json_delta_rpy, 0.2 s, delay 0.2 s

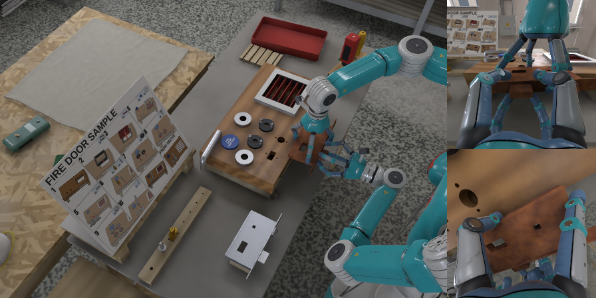R 502 2 128, -2 1 -100, -91 -41 1, 84, tips 0 -48 123, 89 0 115, 0 50 123, -93 0 112. L 439 29 131, 99 15 -1, 11 -70 71, 49, tips 0 33 123, 31 0 123, 0 -29 122, -30 0 123. Base. Camera 195 841 1229, 37 -47 -80, -79 -61 -1

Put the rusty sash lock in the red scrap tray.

{"right": {"position": {"x": -0.4, "y": -0.1, "z": 0.2}, "grip": 0.55}, "left": {"position": {"x": -4.8, "y": 1.1, "z": -0.1}, "grip": 0.49, "middle": {"middle_x": 0.0, "middle_y": 6.8, "middle_z": 0.8}, "ring": {"ring_x": 1.6, "ring_y": 0.0, "ring_z": 0.3}}}
